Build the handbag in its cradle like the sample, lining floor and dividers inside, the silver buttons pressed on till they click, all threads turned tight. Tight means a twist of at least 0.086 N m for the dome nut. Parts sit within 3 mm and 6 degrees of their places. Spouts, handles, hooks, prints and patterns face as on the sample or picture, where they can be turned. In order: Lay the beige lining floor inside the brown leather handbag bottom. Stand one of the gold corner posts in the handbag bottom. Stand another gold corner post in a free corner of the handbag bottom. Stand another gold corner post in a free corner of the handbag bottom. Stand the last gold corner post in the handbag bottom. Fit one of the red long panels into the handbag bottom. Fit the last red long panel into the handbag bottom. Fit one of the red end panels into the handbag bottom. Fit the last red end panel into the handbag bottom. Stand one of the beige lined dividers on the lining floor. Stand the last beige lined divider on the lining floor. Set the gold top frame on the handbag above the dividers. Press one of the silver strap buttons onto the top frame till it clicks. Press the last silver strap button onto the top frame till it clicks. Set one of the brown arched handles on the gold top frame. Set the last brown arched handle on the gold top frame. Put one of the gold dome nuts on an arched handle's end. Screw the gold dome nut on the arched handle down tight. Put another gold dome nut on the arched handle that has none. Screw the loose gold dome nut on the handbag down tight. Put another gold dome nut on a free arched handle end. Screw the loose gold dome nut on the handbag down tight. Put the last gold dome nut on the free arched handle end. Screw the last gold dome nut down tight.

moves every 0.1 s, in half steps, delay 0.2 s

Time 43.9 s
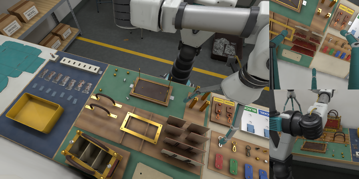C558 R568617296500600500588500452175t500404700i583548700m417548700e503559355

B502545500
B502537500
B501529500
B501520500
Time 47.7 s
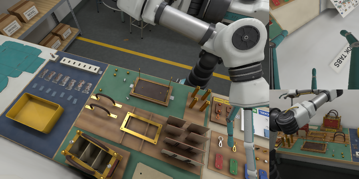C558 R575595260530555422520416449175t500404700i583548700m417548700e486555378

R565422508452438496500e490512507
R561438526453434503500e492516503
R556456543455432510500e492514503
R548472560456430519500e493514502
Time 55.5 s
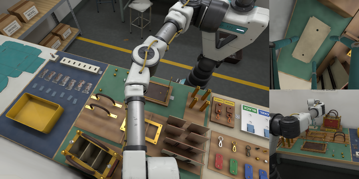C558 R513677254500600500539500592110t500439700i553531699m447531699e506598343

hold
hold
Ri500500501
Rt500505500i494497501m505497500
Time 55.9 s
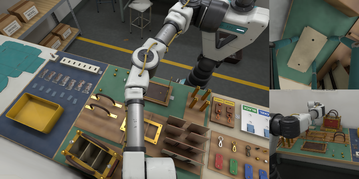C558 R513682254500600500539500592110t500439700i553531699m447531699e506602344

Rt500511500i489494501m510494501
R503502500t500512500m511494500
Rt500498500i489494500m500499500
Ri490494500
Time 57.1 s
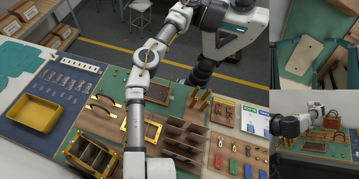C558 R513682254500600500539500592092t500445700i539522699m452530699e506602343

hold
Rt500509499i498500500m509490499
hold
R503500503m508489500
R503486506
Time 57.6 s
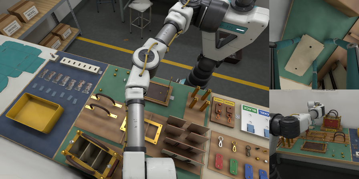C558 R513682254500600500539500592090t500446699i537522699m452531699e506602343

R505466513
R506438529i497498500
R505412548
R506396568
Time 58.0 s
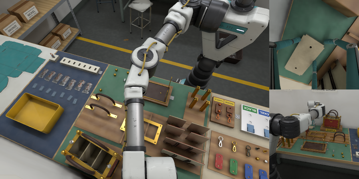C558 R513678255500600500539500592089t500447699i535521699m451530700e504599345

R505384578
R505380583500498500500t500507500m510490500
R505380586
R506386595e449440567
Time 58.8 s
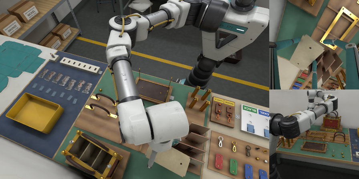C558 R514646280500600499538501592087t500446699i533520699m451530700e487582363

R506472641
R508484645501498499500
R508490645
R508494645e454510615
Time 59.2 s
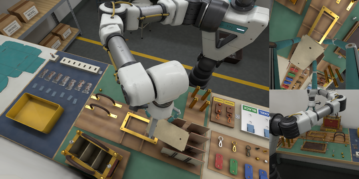C558 R515639301500600499538501593087t500446699i533520699m451530700e477579379

R508494645e461508616
R509494647e468510615
R509494647503498500500e471516620
R509494647e477516620
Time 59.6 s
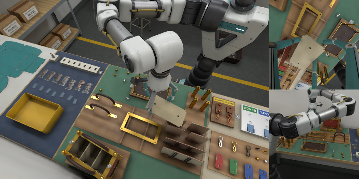C558 R516638324500600498537501593087t500446699i533520699m451530700e470580397

R508496645
R509504644
R509518636501498499500
R509550603m510491499
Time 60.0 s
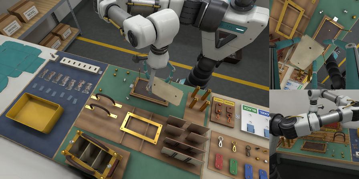C558 R517638348500600499536501593087t500446699i533520699m451530700e466582416

R506578565
R504594528
R505596510
R503590503e501526520
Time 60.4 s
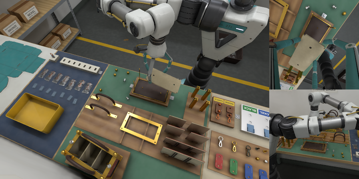C558 R517648364501600499536501593087t500446699i533520699m453531699e465589434

R503588503
R501586501
R504584501
R503574500
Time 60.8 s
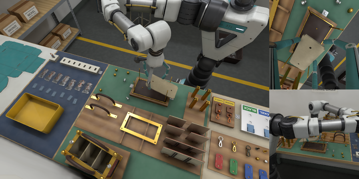C558 R518661364501600500536500593087t500446699i533520699m453531699e465592435

R503560500
R503538500
Rm508489500
hold
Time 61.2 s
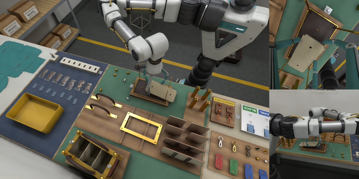C558 R518673364501600500535500594087t500446699i533520699m453531699e465596436

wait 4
R504496501
hold
R506496500
hold
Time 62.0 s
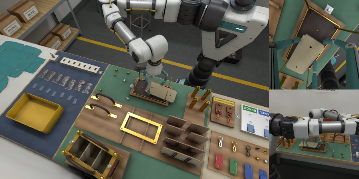C558 R518675364501600499535500594087t500446699i533520699m452530700e465597436

hold
hold
hold
R499498499500494500500
R494498495500488500500
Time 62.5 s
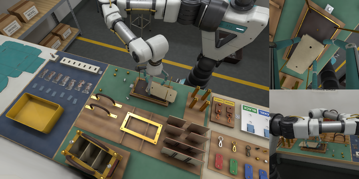C558 R518674364501600499535500594087t500446699i533520699m452530700e465597435

R488498492500482500500
R484498488500478500500
R481498488500478500500
R478498491500482500500
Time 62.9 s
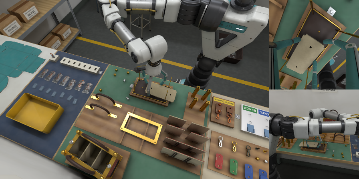C558 R516674363501600499528500596087t500446699i533520699m452530700e465597435

R476498497500488500500
R476498502
R478498507
R479498511499504501500
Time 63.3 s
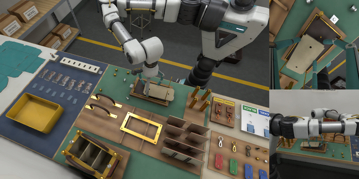C558 R512675362501600500520500598087t500446699i533520699m452530700e465597437

R479498514499508501500
R481500518500510500500
R482500519500510500500
R482500519500510500500
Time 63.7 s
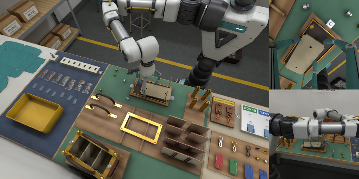C558 R508675364501600499523501597087t500446699i533520699m452530700e466598442

R482498519500510500500
R484498518500510500500
hold
R496498507
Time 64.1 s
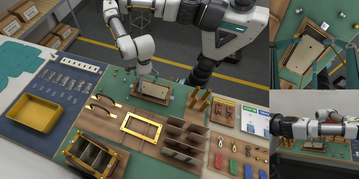C558 R505675367501600499528500596087t500446699i533520699m452530700e467599448

hold
hold
hold
R503500500503500503500
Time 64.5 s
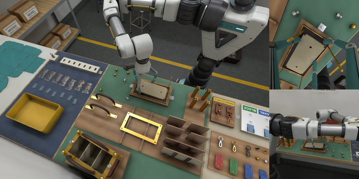C558 R504675368501600499529500596087t500446699i533520699m452530700e467599449

R504502498506500505500
R504504498507498510500
R506506497509498511500
R504506498
R504508498506500505500
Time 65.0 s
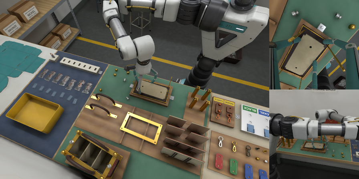C558 R504676368498600502529498596087t500446699i533520699m452530700e467599446

R503508500
hold
hold
R503498500
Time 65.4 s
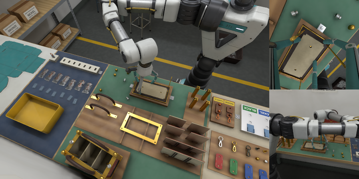C558 R504677368495600505529496596087t500446699i533520699m452530699e466599441

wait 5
Rt500504500m505494500
R503496500t500501500m501499500
Rt500499500i501500500m499500500
Rt500499500i502501500m498500500
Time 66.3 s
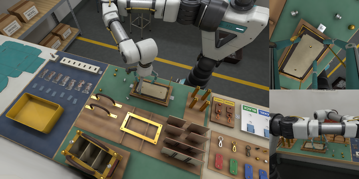C558 R504677368496600505529496596087t500446699i533520699m452531699e466599441

Rt500498500i503502500m498500500
Rt500497500i503502500m498501500
Rt500493500i509505500m493503500
Rt500492500i515508500m493502500
Rt500492500i514508501m493502500
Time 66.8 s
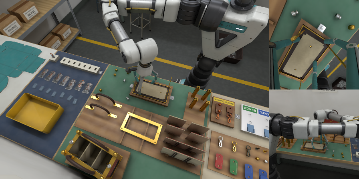C558 R504677368495600505529496596094t500443699i537522699m450532699e466599441

Rt500491500m494503500
Rt500491500
Rt500490500m495504500
Rt500489499m496505499
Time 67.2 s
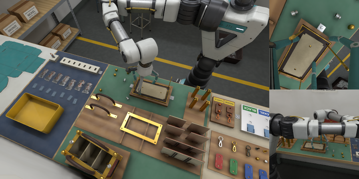C558 R504677368495600505529496596110t500441700i552530700m444531700e466598441

R501498499t500488499m496505499
Rt500487499m496506499
hold
Rt500486499m496507500
Rt500485498m496508499
hold
Rt500484498m497509499
Rt500484498
R500492497t500483498m497510499
R500480497e503500511
R500464497t500482498m497511499e505490513
R503446500500498500500t500495500m499505500e509480514
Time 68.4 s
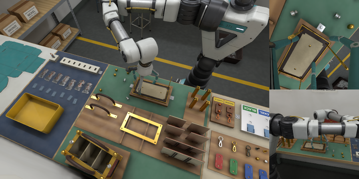C558 R505677368495600505529496595112t500439699i552530700m442531700e466598442

R506432503t500512502m503494501e509468514
R504424501t500515502m505492501e509462514
R504426501m506493500e508456512
R503434500t500504500m504496500e509456511
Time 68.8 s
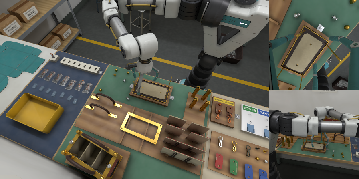C558 R504668368495600505529497596119t500432699i552530700m442536699e467594442

R503440500e507456510
R503440500e507454510
R503440500e506454511
R503440500e506454511
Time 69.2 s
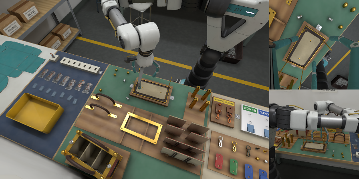C558 R504657368496600505529497596110t500439700i552530700m447531700e468587443

R503440500e507456510
R503440500e507458510
R504446501e507460510
R504460501e506470511
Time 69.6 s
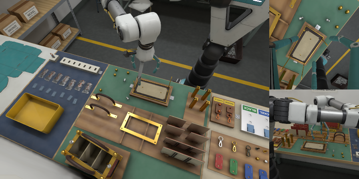C558 R504648368495600505529497596110t500439700i552530700m447531700e469580443

R503476500e505486510
Re503498508
hold
hold
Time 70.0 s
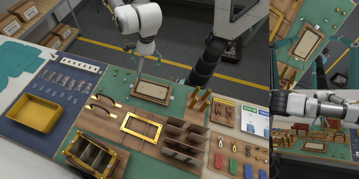C558 R504642368495600505529497596110t500439700i552530700m447531700e469577443

hold
hold
R520500493501486499500t500505500i496498500m504497500
R539502484501470499500t500510500i492495500m509495500
R565506470501446496500t500512500i490494500m510494500
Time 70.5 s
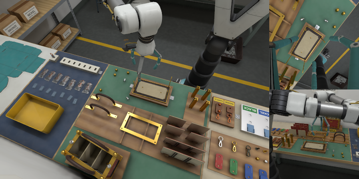C558 R504642367495600505529497596110t500439700i552530700m447531700e470578443

R583508460501428496500t500512500i490494500m510494500
R597510453501416496500t500512500i490494500m510494500
R605512450500408494500t500512500i490494500m510494500
R610512448500404494500t500512500i489494500m511494500
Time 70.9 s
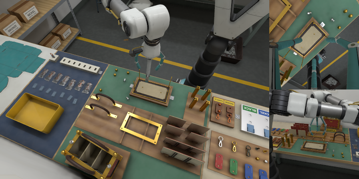C558 R514643363496600505500495600080t500455700i540523700m459523700e470583431

R611512447500404494500t500512500i489494500m511494500
R611512447500404494500t500513500i489494500m511494500e525520387
R611512447500404494500t500506500i495497500m510494500e528502387
R610512448500404494500t500505500i495497500m505497500e532494388
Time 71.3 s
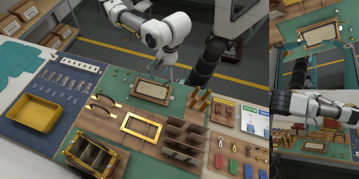C558 R528645355497600503455496589051t500469700i528516700m472516700e472588417

R610514448498402496500t500503499i497498499m502499499e536496392
R610514448498402496500t500509498i490494497m507496498e546508393
R610516448498404496500t500501500i498499500m501499500e552512399
R603514450498410496500t500498501
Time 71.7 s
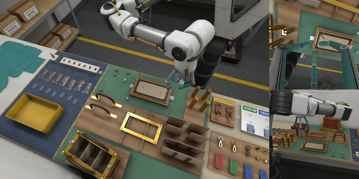C558 R546648347498600502416497554033t500478699i520512700m480511699e477588397

R594514456497418497500t500496501
R575510466497434497500
R557508476499450499500
R533504484499470499500
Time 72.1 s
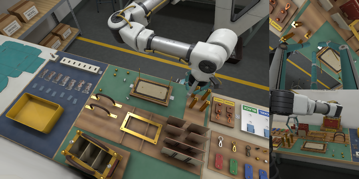C558 R562650338499600501400499506029t500479699i518510700m482510699e486590380

hold
R507498498
hold
hold
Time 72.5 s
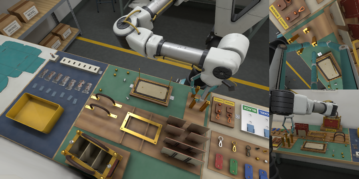C558 R569652335500600500401500484029t500479700i518510700m482510699e491590374

R501514501
R501534501500502500500
R501560501
R501574501
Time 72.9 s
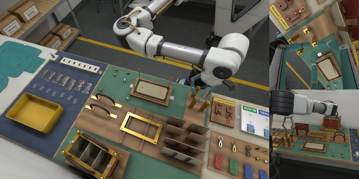C558 R569653335500600500401500483029t500479700i518511700m482510699e491591374

R503572500
R501558501
R504536501
hold
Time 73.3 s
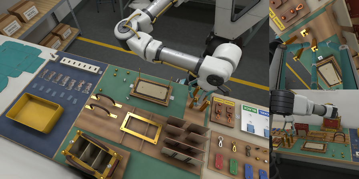C558 R569664335500600500401500484029t500479700i518511700m482510699e491597376

hold
Rt500503500i497498500m502499500
Rt500508500i493496500m507496500
Rt500502499i498499499m502499499
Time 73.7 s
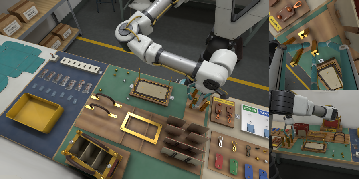C558 R569667335500600500401500484029t500479700i518510700m482510699e491598377

Rt500506498i492496497m508496498
Rt500504500i496498500m503498500
Rt500498501i502501501m498501501
Rt500501499i498498499m503498499
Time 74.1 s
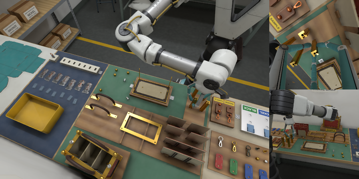C558 R569667335500600500401500484018t500484698i513508698m487508698e491598377

Rt500506497i492494496m509495496
Rt500507498i491495497m509495497
Rt500507499
Ri494497499m507494498
